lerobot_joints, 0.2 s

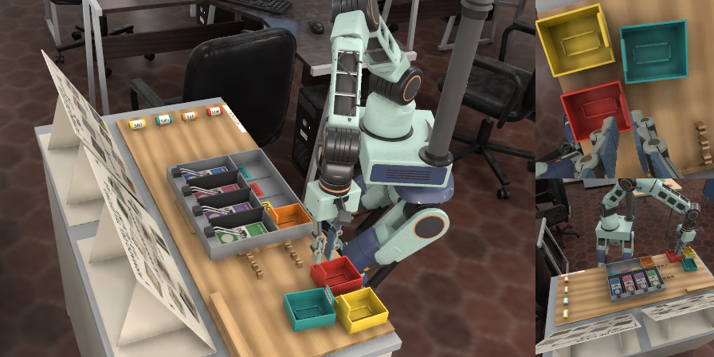R joints -44 40 36 84 -25 64 -30, 247 511 115, 0 -1 -100, 91 41 0, 18. Torso joints 290. Base. Camera 453 1570 1103, -6 -80 -60, -100 2 7
{"j1.pos": -43.6, "j2.pos": 40.1, "j3.pos": 35.8, "j4.pos": 84.3, "j5.pos": -24.9, "j6.pos": 64.1, "j7.pos": -30.3, "grip.pos": 13, "t1.pos": 290.0, "forward.pos": 0.0, "left.pos": 0.0, "turn_left.pos": 0.0}

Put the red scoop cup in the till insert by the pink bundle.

{"j1.pos": -43.8, "j2.pos": 40.5, "j3.pos": 35.7, "j4.pos": 84.4, "j5.pos": -25.1, "j6.pos": 63.5, "j7.pos": -30.2, "grip.pos": 13, "t1.pos": 289.9, "forward.pos": 0.0, "left.pos": 0.0, "turn_left.pos": 0.0}
